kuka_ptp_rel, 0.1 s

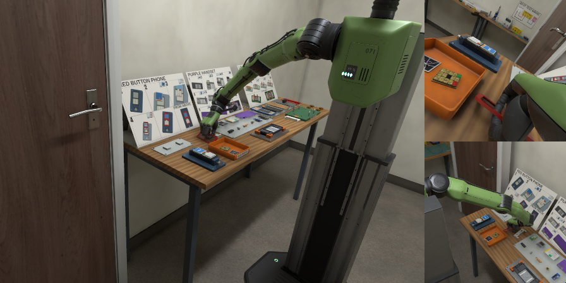R joints -53 57 41 58 56, 56 -605 7, 9 10 -99, 99 10 10, 0, tips 17 40 106, 19 51 108, 7 44 68, -10 41 61. Torso joints 788. Base. Camera 1046 276 584, -69 -60 -40, -68 72 10

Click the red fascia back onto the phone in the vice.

PTP_REL {A1 -0.82, A2 0.45, A3 1.29, A4 -1.81, A5 0.30}
